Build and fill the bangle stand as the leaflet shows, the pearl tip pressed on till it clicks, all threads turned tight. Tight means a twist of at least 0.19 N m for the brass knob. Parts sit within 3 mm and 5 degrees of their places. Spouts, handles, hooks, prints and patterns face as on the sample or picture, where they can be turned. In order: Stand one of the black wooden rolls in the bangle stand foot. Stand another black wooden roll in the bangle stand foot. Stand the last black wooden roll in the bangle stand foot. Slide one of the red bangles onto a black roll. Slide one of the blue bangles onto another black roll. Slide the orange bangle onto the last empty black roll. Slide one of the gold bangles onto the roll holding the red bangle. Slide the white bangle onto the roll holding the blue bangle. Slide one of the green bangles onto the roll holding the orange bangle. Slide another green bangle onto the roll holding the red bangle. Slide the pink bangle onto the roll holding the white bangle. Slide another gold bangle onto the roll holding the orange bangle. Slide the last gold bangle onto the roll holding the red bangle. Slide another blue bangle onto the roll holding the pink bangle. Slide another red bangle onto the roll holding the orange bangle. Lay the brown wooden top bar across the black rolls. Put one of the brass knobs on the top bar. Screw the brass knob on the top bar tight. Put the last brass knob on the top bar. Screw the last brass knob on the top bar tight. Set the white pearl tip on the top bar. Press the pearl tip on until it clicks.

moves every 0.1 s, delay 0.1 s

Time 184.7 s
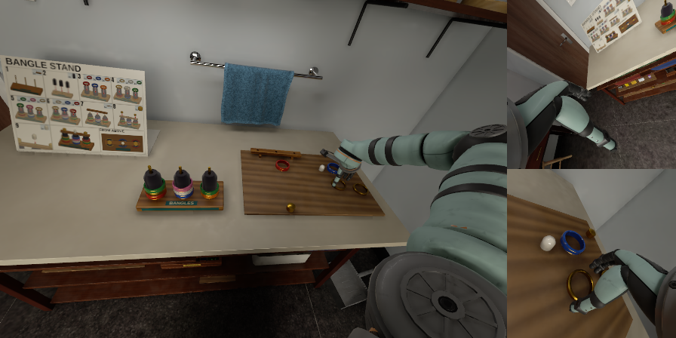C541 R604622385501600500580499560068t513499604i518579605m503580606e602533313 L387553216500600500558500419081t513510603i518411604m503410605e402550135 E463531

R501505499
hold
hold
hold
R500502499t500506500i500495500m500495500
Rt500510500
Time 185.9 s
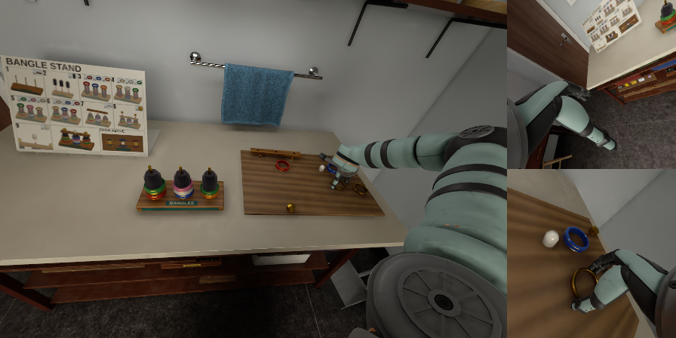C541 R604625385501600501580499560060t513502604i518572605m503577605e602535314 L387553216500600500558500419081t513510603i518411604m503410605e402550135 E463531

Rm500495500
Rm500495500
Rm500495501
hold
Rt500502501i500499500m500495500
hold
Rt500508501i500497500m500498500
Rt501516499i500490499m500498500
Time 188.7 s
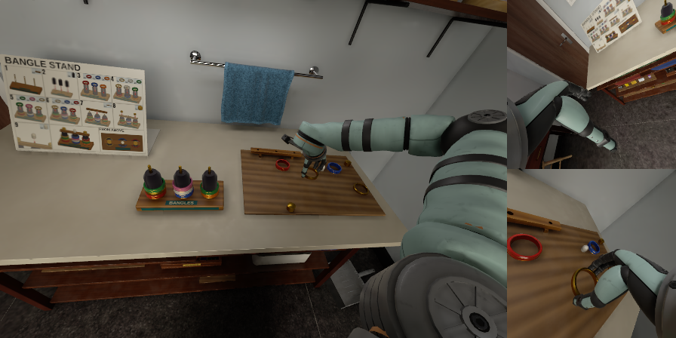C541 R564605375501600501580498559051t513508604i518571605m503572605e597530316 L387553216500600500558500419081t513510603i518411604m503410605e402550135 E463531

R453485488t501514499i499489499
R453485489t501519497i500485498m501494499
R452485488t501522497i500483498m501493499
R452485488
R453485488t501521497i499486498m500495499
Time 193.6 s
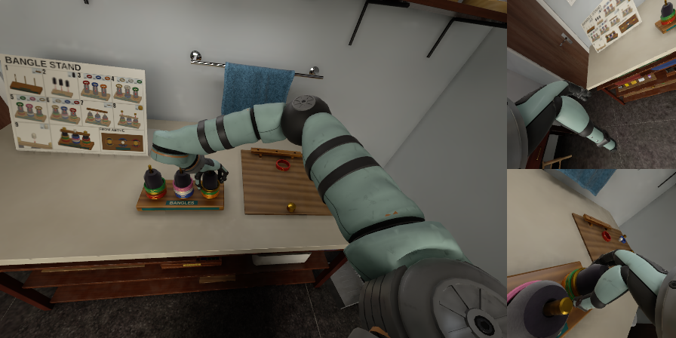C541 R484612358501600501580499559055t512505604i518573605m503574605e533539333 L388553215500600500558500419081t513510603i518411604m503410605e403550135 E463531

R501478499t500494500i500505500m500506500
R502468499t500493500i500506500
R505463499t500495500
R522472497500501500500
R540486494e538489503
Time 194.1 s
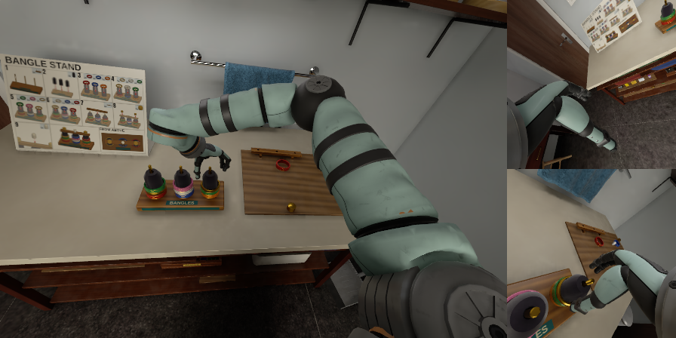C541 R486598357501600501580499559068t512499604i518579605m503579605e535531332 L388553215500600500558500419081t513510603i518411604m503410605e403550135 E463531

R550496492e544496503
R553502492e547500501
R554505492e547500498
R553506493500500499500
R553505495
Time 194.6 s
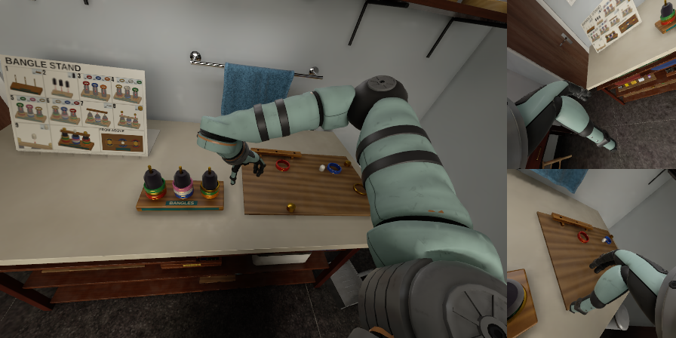C541 R513598353500600501581499559068t512498604i518580605m503580605e560527333 L387553215500600500558500419081t513510603i518411604m503410605e402550135 E463531

R553506498
R553506502
R553506505
R552506509
R551505513
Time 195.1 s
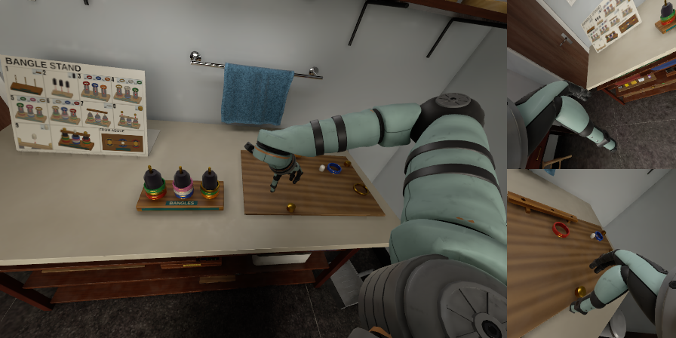C541 R542602354501600501581499559068t512498604i518580605m503580605e586528324 L387553216500600500558500419081t513510603i518411604m503410605e402550135 E463531

R550505516
R548505519
R547505521
R547505522
R547506522
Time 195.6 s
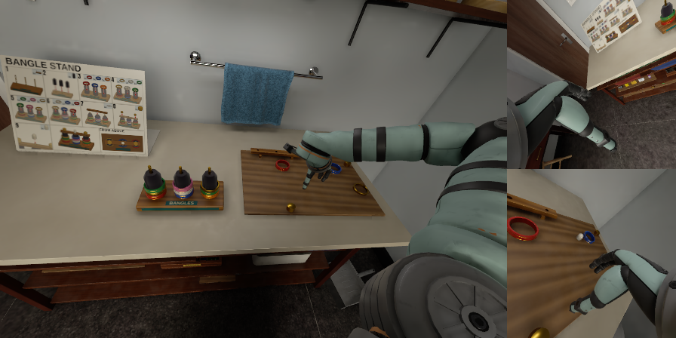C541 R569605365501600501581499559068t512498604i518580605m503580605e603529311 L387553216500600500558500419081t513510603i518411604m503410605e402550135 E463531

R547506520
R548506518
R549507517
R550508515
R549508512
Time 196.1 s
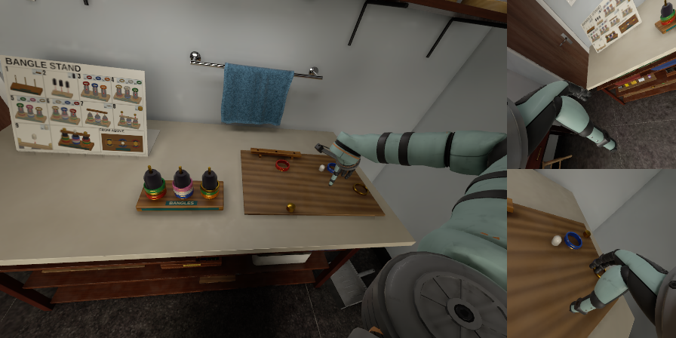C541 R595610375501600500581499559068t512498604i518580605m503580605e608529305 L387553216500600500558500419081t513510603i518411604m503410605e402550135 E463531

R547509510
R545509508
R539509506
R531508505
R521507504
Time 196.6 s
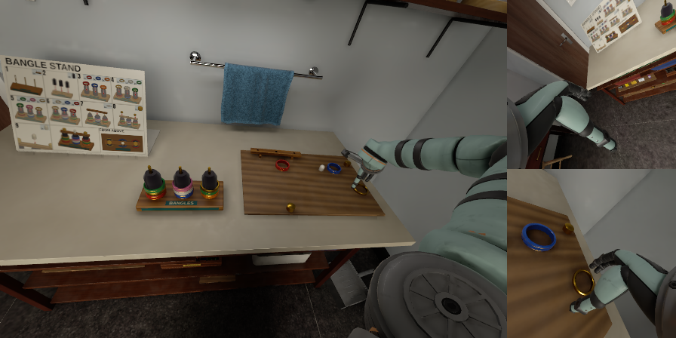C541 R620616380501600501581499559068t512498604i518580605m503580605e609530304 L387553216500600500558500419081t513510603i518411604m503410605e402550135 E463531

R513506502
R506503500
hold
hold
hold
hold
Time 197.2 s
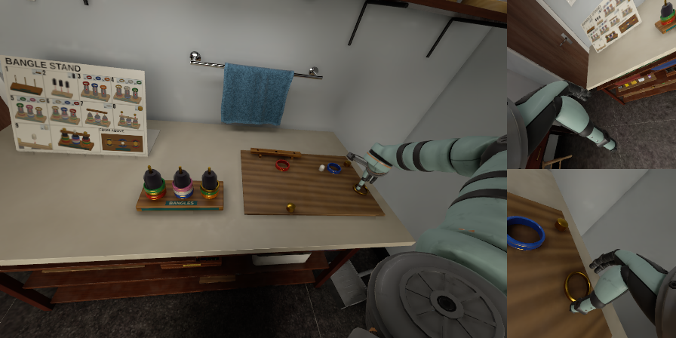C541 R625618381501600501581498559068t512498604i518580605m503580605e608531306 L387553216500600500558500419081t513510603i518411604m503410605e402550135 E463531

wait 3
R500498499
R499498499
hold
R499498498
hold
hold
R502506500
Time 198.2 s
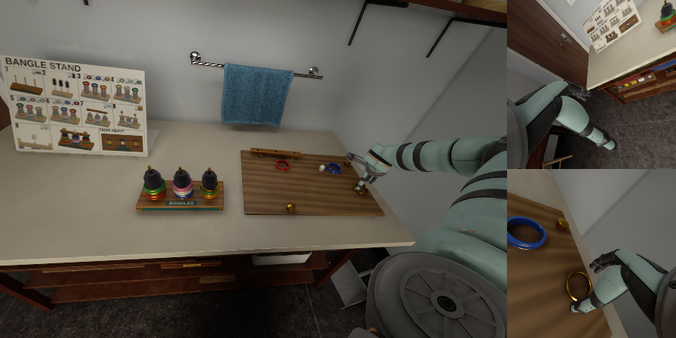C541 R624618380501600501581498559068t512498604i518580605m503580605e608531306 L387553216500600500558500419081t513510603i518411604m503410605e402550135 E463531

R503514501500500501500
R502515500
R501512499
R500506499
Rm501500501
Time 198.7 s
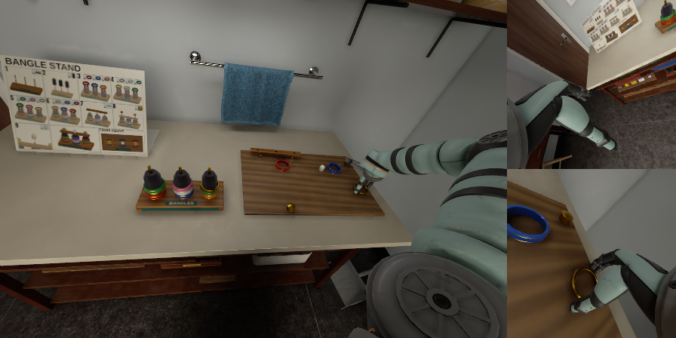C541 R625625381501600501581499559068t512498604i518580605m503579605e606533309 L387553216500600500558500419081t513510603i518411604m503410605e402550135 E463531

hold
hold
Rt500503500i500497500m500497500
Rt500505500i500495500m500495500
Ri500495500
Rt500506500i500495500
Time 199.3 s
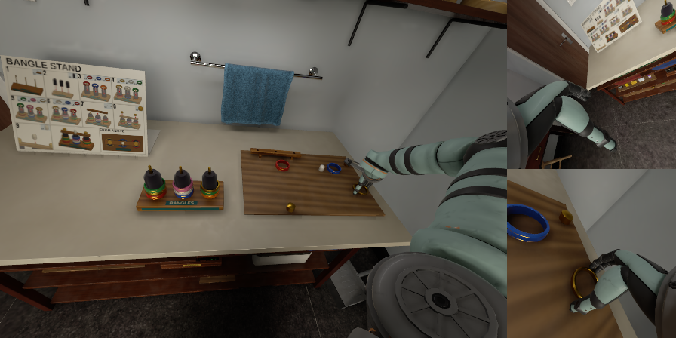C541 R625625381501600501581499559067t513499604i518577605m503580605e606533310 L387553216500600500558500419081t513510603i518411604m503410605e402550135 E463531

Rt500507500i500495500
Ri500495500m500494500
Rt500507500m500499500
Rt500507500
Rt500507501i500497500m500498501
Rt501515500i500491500m500494500
Rt501523499i499485499m500491500
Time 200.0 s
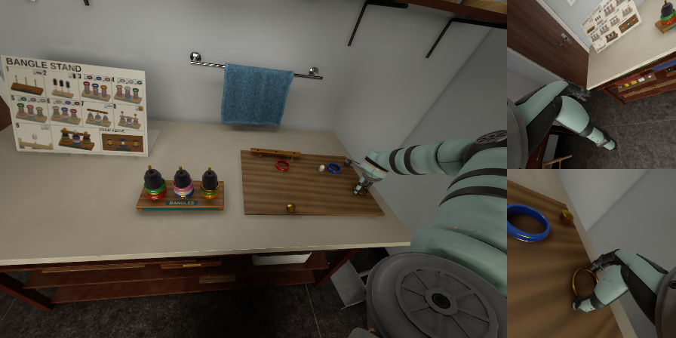C541 R625625381500600501581499559060t512503604i518572605m503578605e606533310 L387553216500600500558500419081t513510603i518411604m503410605e402550135 E463531

Rt502525498i499486499m500490500
Rt502525497i499485498m500493500
Rt502525497i500483498
hold
hold
R502494500m500495499
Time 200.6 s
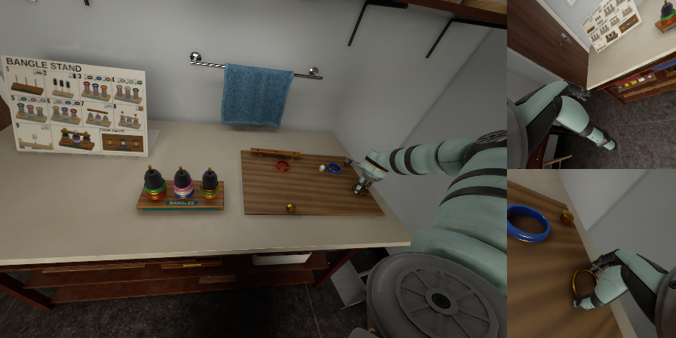C541 R625624381500600501581499559052t512506605i518570605m503571605e606533310 L387553216500600500558500419081t513510603i518411604m503410605e402550135 E463531

R500485499
R488479497500499500500
R474477495500498500500
R461479493500497500500
R452482492500496500500
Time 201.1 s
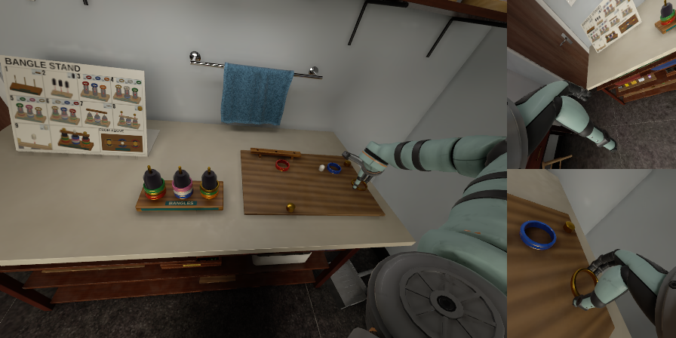C541 R617616380500600501580499561051t512507605i519570606m503571605e608530305 L387553216500600500558500419081t513510603i518411604m503410605e402550135 E463531

R449484491500496500500
R448484491500496500500
R447485491499496500500
R447485491499495501500
R447485491500495501500
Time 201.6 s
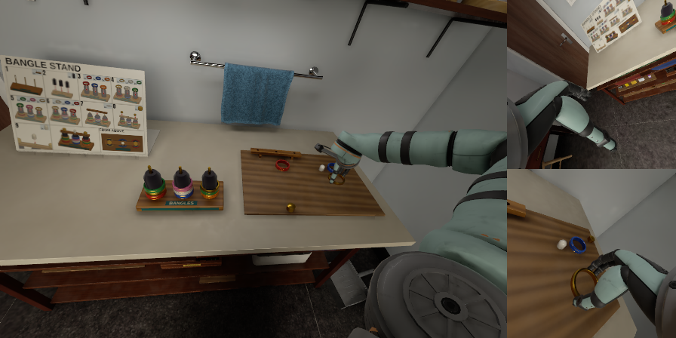C541 R589608375501600501575499567051t512507605i519570606m503571605e608528304 L387553216500600500558500419081t513510603i518411604m503410605e402550135 E463531

R447485491500496500500
R447486491499495500500
R447486491499495501500
R447486491500495501500e478500521
R448486491500495500500
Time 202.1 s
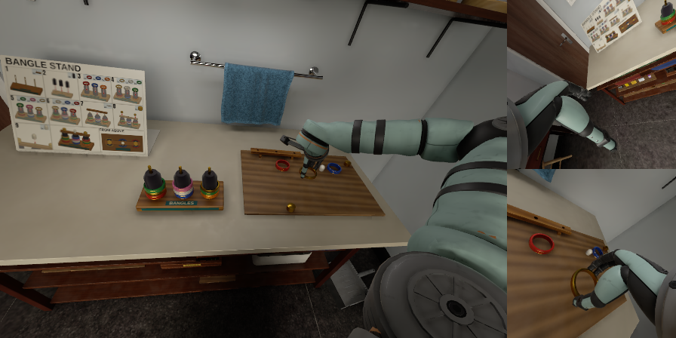C541 R559601371500600501568499573051t512507605i519570606m503571605e602530312 L387553216500600500558500419081t513510603i518411604m503410605e402550135 E463531

R448485491500495500500
R448486490500495500500
R448485491500495501500
R448485491500495501500
R448485491500495500500
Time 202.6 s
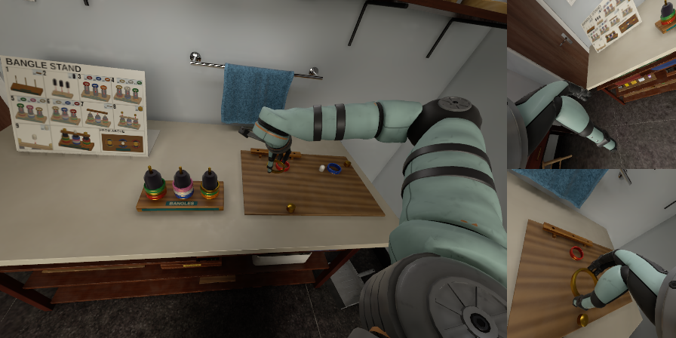C541 R530593366500600501561499579051t512507605i519570606m503571605e586529324 L387553216500600500558500419081t513510603i518411604m503410605e402550135 E463531

R448486491500495500500
R448486491500495501500t503524496i498483497e454494512
R448487491500495501500
R448489491500495500500
R448490491500495500500
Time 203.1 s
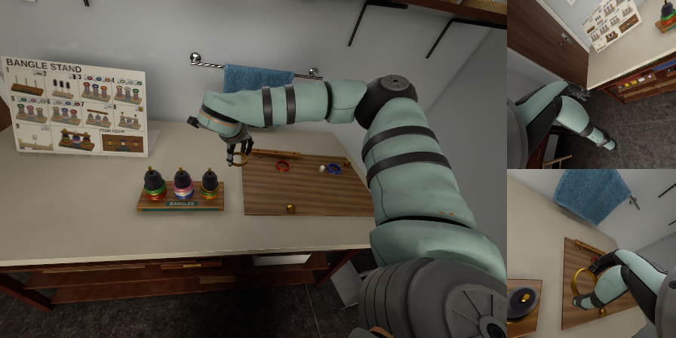C541 R500587362501600501553499585051t513507604i517570605m503571605e563527332 L387553216500600500558500419081t513510603i518411604m503410605e402550135 E463531

R447492491500495501500t501520498i500485499m501496500
R448495491500496501500t501517499i500488499m501498500
R448497491500496501500t500513499i500490499m501499500
R448501491500495501500t500511499i499491499
R449505492500495501500t500513499i499489499
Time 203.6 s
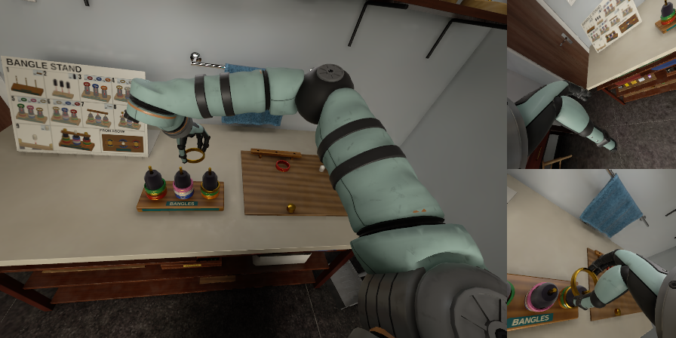C541 R470585357501600500546499589052t513507605i518571605m504572605e536526331 L387553216500600500558500419081t513510603i518411604m503410605e403550135 E463531

R452508492501496501500t501519498i499484498m500495500
R460509493501497501500t501521498i499483498
R468509495500498501500t501522497i500482498m500494499
R478508497500498501500t501521497i500483498m500495499
R488507499t501520498i500484498
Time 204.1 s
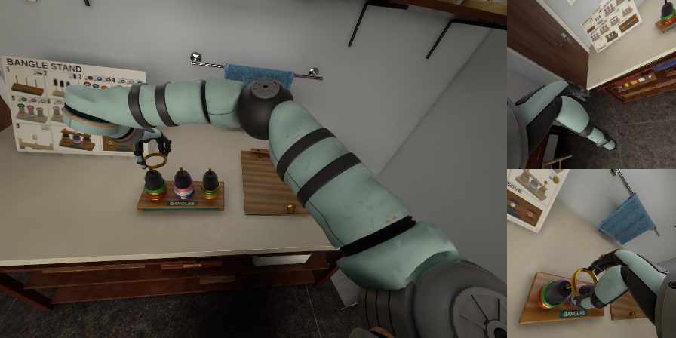C541 R447590354501600500541500591051t513507604i518570605m503571605e512532324 L388553216500600500558500419081t513510603i518411604m503410605e403550135 E463531

R496503500t501519498i499486499m500496500
R500500500t501518499i499487499
Rt501518498i499486498
hold
Rt501521497i499484498
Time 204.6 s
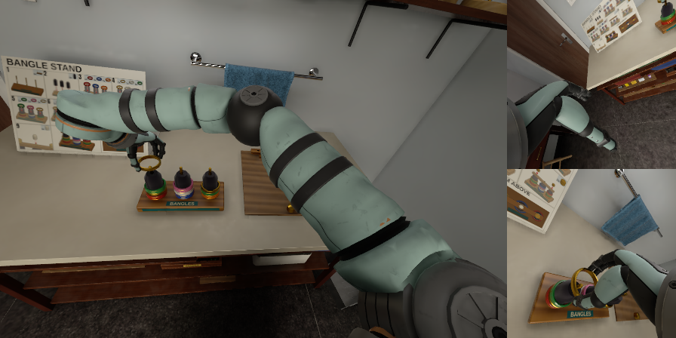C541 R444591353500600500540499592052t513507605i518570605m503572605e509534322 L388553216500600500558500419081t513510603i518411604m503410605e403550135 E463531

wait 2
Rt501520498i500485498
R502498500t501518498i500486499
R503498500t501517498i500487499
R503498500m501497499
Ri499486498
R502499500
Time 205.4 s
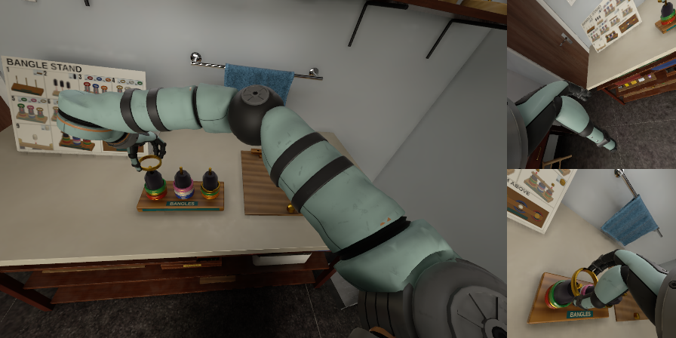C541 R445591354500600501540499592052t513507604i518571605m503572605e509534322 L388553216500600500558500419081t513510603i518411604m503410605e403550135 E463531

Rt501518498i499485498m500496499
R502499500
R501506500m500496500
R500514499i499486499
R500522499
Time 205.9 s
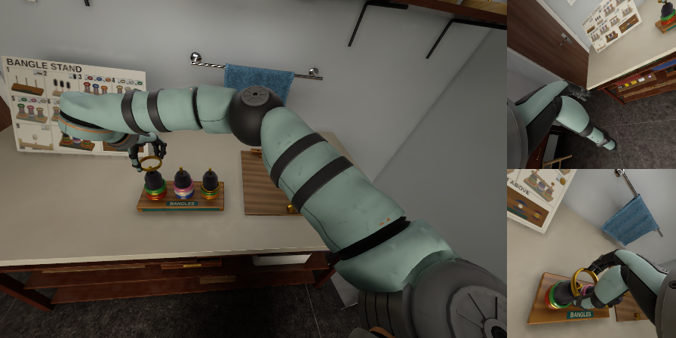C541 R445593354500600500540499592052t513507604i518570605m504572605e509535323 L388553216500600500558500419081t513510603i518411604m503410605e403550135 E463531

R500526499
R501526500
R502522500e495513499
R502516499t501519498i500485498e495507498
R501510499e496505497
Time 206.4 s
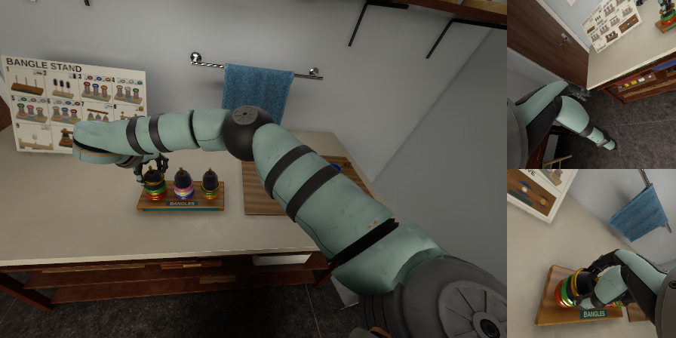C541 R444606354500600500540499592052t513507604i518570606m504572605e507543322 L388553216500600500558500419081t513510603i518411604m503410605e403550135 E463531

R501504500e497503498
hold
hold
hold
Rt501514499i499489499m500497499
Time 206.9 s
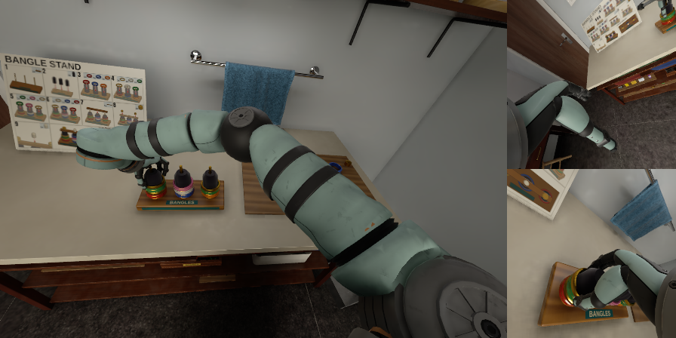C541 R445609353500600501540499592052t512507604i518570605m504572605e507543322 L388552215500600500558500419081t513510603i518411604m503410605e403549135 E463531

Rt500505500i500496500m500499500
Rt500499500i500501500m500501500
R502497500t500499500i500501500m500502500
R502488500t500499500i500502500m500502500
R502478500t500498500i500502500m500503500
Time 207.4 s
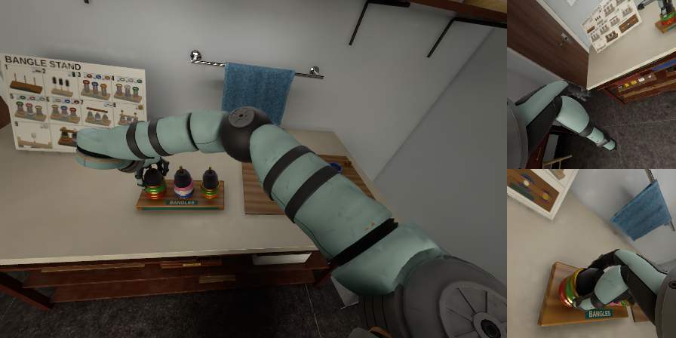C541 R445609353500600501540499592055t512504604i518572605m504573605e507543322 L388553215500600500558500419081t513510603i518411604m503410605e403549135 E463531

R505468501t500495500i500506500m500506500
R511464502t500494500i500507500m500506500
R526469508
R541476514
R549481516t501500500i499501500
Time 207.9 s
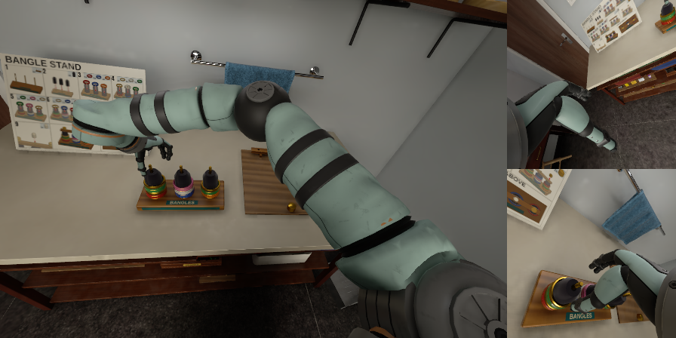C541 R450594355500600501540499592067t512499604i518579606m504579605e514532325 L388553215500600500558500419081t513510603i518411604m503410605e403550135 E463531

R551484516
R551486516e546490511
R551487517e547495509
R551490517
R552493517
